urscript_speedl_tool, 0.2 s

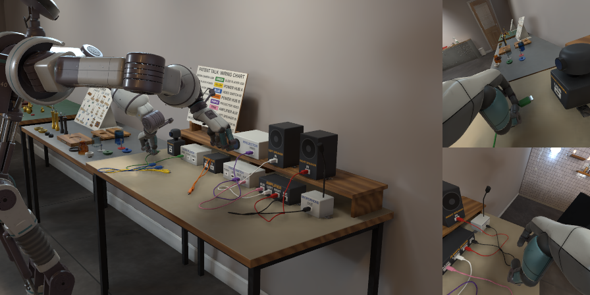R 10 534 1968, 21 97 15, 58 0 -82, 20, tips 24 30 133, 25 86 135, 9 54 93. L -351 748 2668, 13 97 20, 68 6 -73, 0, tips 24 -48 134, 28 -66 136, 9 -56 78. Base. Camera 1571, 0 26 97, 100 0 0

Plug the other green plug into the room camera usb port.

speedl(in_tool([0.000, 0.000, 0.000, 0.00, 0.00, 0.00]), a=5) # right
rq_move(212) # right
set_thumb([0.000, 0.000, 0.000]) # right
set_index([0.000, 0.000, 0.000]) # right
set_middle([0.000, 0.000, 0.000]) # right
speedl(in_tool([0.000, 0.000, 0.000, 0.00, 0.00, 0.00]), a=5) # left
rq_move(255) # left
set_thumb([-0.005, 0.038, 0.028]) # left
set_index([-0.004, -0.035, 0.028]) # left
set_middle([0.000, -0.003, -0.005]) # left
set_base([0.000, 0.000, 0.00])
